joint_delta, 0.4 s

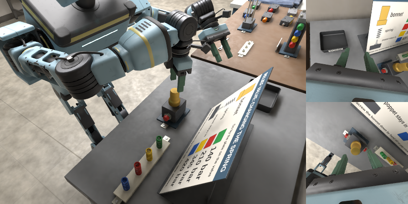R joints 126 1 -81 75 -83 101 18, 495 58 175, -2 0 -100, 85 -53 -2, 59. L joints 71 54 -20 125 -122 83 27, 551 287 189, 72 -24 -65, -32 -95 0, 44. Torso joints 392. Base. Camera 837 -422 646, -50 52 -69, 74 67 -4

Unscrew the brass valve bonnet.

R463510469540472459663491
